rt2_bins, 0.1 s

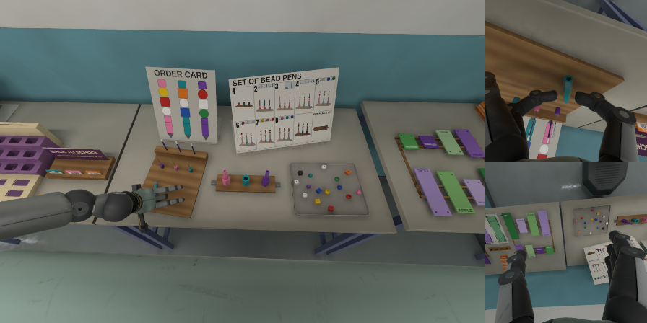R 392 -500 536, 0 0 -100, 0 100 0, 126, tips 0 -75 145, 23 74 147, 0 74 147, -23 74 147. L 398 336 31, 45 1 -89, -18 98 -8, 24, tips 0 22 129, 23 -103 129, 0 -20 130, -23 -102 129. Base. Head 2 59. Camera 121 2 763, 52 2 -85, 4 -100 0

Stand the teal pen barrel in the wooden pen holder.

0 128 128 128 128 128 128 0 128 128 128 128 128 128 128 128 128 128 128 128 128 128 126 128 128 128 206 128 128 128 128 128 128 128 128 128 128 128 128 128 128 128 128 128
